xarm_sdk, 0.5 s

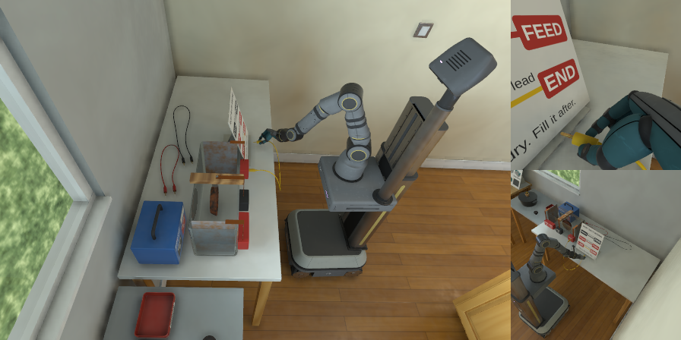R 474 -190 862, 66 9 -74, 11 -99 -2, 3, tips 13 28 104, 14 49 105, 5 38 53. Base. Camera 622 895 1906, -8 -65 -76, -100 5 7
arm.set_servo_cartesian([473.5, -190.1, 861.8, -178.1, -42.0, 4.8])
arm.set_gripper_position(27)
arm.move_thumb(12.8, 28.3, 103.9)
arm.move_index(14.3, 49.3, 105.4)
arm.move_middle(5.3, 37.6, 52.9)
base.move(0.0, 0.0, 0.0)

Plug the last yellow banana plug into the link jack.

arm.set_servo_cartesian([477.5, -75.8, 911.8, -178.2, -42.1, 4.4])
arm.set_gripper_position(0)
arm.move_thumb(15.8, 46.7, 97.4)
arm.move_index(16.5, 31.3, 97.9)
arm.move_middle(5.3, 37.6, 52.8)
